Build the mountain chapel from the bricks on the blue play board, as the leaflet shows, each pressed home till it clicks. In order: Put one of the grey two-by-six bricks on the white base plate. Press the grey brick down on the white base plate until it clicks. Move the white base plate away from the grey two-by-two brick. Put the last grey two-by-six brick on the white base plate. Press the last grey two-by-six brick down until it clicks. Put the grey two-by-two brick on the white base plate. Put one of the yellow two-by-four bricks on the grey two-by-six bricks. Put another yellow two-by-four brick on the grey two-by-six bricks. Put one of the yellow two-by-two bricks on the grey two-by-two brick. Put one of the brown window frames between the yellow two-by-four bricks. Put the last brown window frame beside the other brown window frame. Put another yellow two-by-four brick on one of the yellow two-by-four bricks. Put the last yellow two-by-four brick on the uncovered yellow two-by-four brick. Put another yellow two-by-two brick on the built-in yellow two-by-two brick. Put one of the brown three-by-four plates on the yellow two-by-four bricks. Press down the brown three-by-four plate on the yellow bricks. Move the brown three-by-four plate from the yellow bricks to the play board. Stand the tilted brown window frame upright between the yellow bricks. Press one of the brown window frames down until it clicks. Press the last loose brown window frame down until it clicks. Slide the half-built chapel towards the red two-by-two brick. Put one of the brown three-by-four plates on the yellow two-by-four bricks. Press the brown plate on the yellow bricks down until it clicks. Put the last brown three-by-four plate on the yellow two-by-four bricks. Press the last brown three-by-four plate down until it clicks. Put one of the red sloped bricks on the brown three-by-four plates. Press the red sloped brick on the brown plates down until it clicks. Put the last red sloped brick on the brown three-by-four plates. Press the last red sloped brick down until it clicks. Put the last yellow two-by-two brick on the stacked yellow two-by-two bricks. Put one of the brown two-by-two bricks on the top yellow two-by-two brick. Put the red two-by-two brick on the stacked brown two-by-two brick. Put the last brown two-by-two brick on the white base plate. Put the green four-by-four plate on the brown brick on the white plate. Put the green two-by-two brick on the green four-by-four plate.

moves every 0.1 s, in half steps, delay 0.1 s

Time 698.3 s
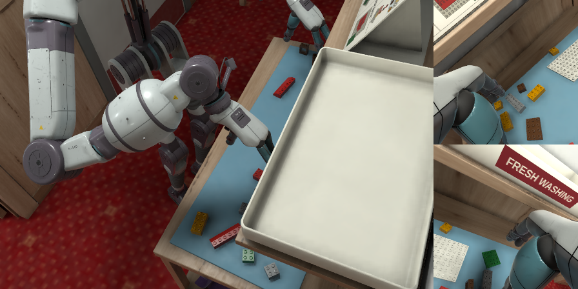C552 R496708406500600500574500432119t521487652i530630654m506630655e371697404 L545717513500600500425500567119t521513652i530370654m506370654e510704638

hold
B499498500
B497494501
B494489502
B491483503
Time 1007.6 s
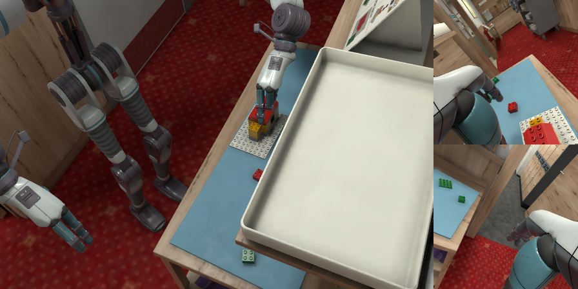C552 R381708363500600500578500438119t521486652i530630654m506630655e248659400 L511729463493598483536518592072t521505653i521379655m509446593e510643599

L500500500
Lt500501500i500498500
Lt500504500i500496500
Lt501506499i501494498
Lt501507499i501494499
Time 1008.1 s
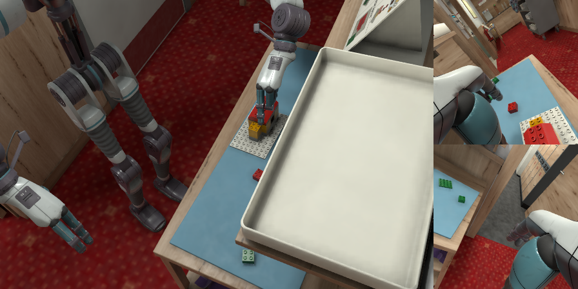C552 R381708363500600500578500438119t521486652i530630654m506630655e248659400 L511728463494598483536518592077t521508653i521375654m509446593e510643599

hold
hold
hold
hold
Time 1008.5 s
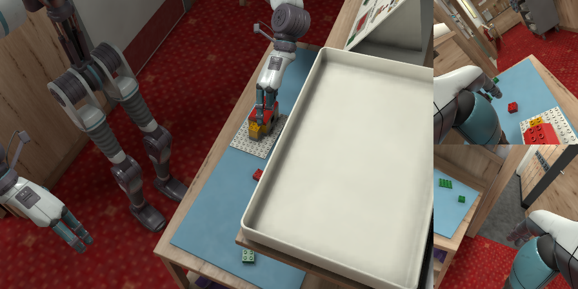C552 R381708363500600500578500438119t521486652i530630654m506630655e248659400 L511728463494598483536518592085t522514652i522371652m509446593e510643599

hold
L517504508500494500500t499494501i499510502
L536508517502486499500t500491502i499513502
L555514527502478499500t500488502i500514502
L567520535502472499500t500489501i500511501
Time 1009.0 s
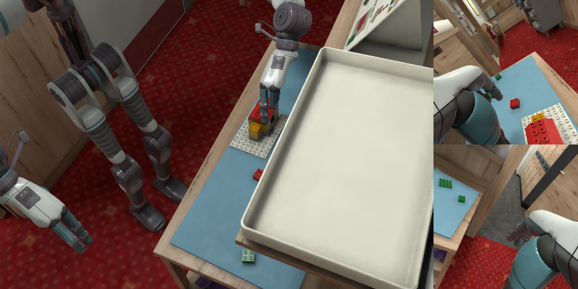C552 R381708363500600500578500438119t521486652i530630654m506630655e248659400 L515729465495598484532517593076t521509653i521379654m509446593e510643601

L578526541502468499500i500511500e491486525
L583526541504466498500i500511500
L584524540503464497500t500498498i500510500
L584528540503464497500t500495499i500510500
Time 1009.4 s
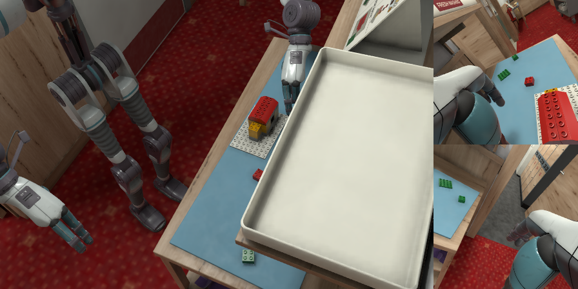C552 R381708363500600500578500438119t521486652i530630654m506630655e248659400 L531734473498599485510515598057t521498654i521394655m509446593e508641606

L585528542500464496500t500492500i500510500
L587526541500464496500t500490500i500505500
L587526541500464496500t500489500i500505500e500490504
L587524541500464496500t500489500i500504500
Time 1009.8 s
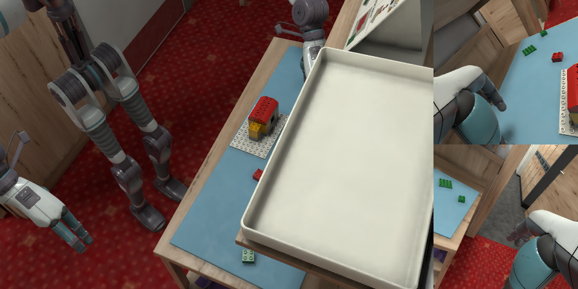C552 R381708363500600500578500438119t521486652i530630654m506630655e248659400 L552740483504599486480515597042t521488653i522405655m509446593e507640609

L587524541500464496500t500489500i500503500
L587526541500464496500t501498500i501505500
L589526541500464494500t501488498i502515497m500500497
L589526541498464494500t500499500i500499500m500499500
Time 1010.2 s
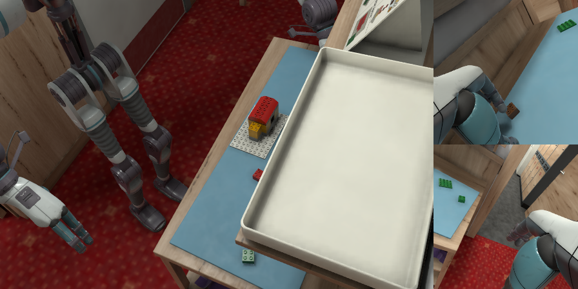C552 R381708363500600500578500438119t521486652i530630654m506630655e248659400 L570746492510599488456515588030t522478653i522411655m509446593e506642609

L586524540498466494500t500499500i500497500m500500501
L580522536498468494500t500502501i499492501
L566520528498474496500
L548518521501482497500t500499500
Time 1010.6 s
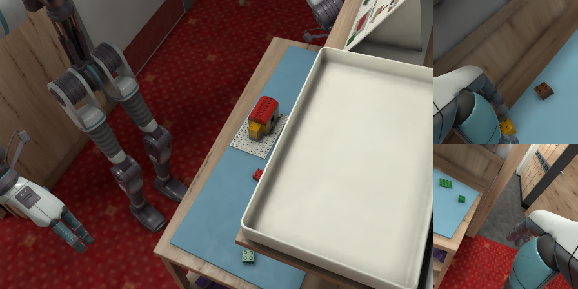C552 R381708363500600500578500438119t521486652i530630654m506630655e248659400 L586750499514598489438518576027t522476653i522411654m509446593e506647608

L526510511501490497500
L508504503
hold
hold
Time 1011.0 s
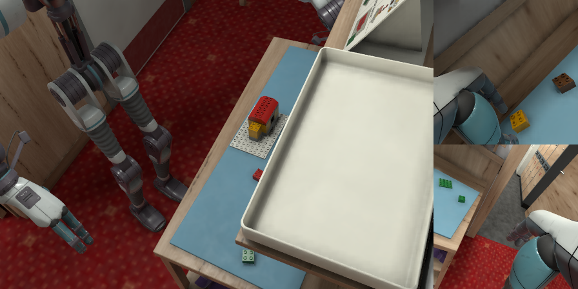C552 R382708363500600500578500438119t521486652i530630654m506630655e248659400 L593753503516598490432518571027t522475653i522410655m509446593e505650606

hold
hold
L501500497
L503500497
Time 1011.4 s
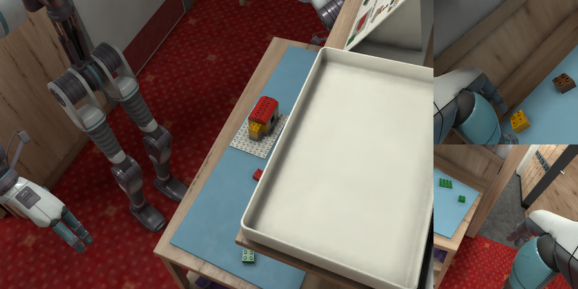C552 R381708363500600500578500438119t521486652i530630654m506630655e248659400 L593753502516598490432518571027t522475653i522410655m509446593e505651606

hold
hold
hold
L500510489502500504500
L501520478506500508500
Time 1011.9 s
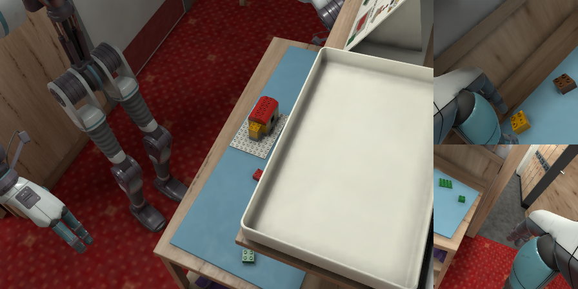C552 R381708363500600500578500438119t521486652i530630654m506630655e248659400 L593752502516598490432518571027t522475653i522410655m509446593e505651606

L505524472508500514500
L507522475511498515500e525490446
L505522485511498515500
L502520495507500512500
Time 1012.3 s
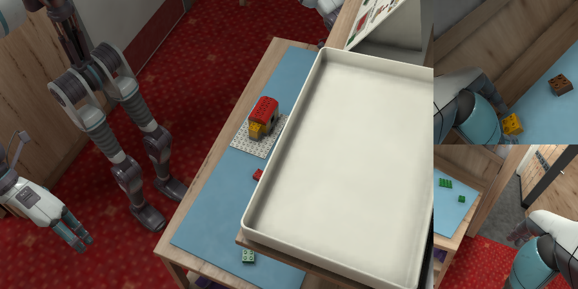C552 R382708363500600500578500438119t521486652i530630654m506630655e248659400 L594757497507600495430509571027t522475653i522410655m509446593e510650597

L501514502
L501504502501500502500
hold
hold
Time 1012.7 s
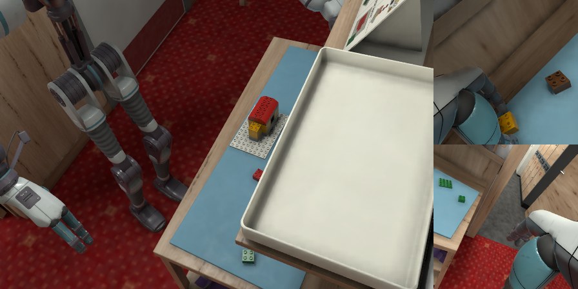C552 R381708363500600500578500438119t521486652i530630654m506630655e248659400 L594760497502600498430502571027t522475653i522410655m509446593e511650592

Lt500498500i500501500
Lt499495500i500504500
hold
Lt499496500i500504500
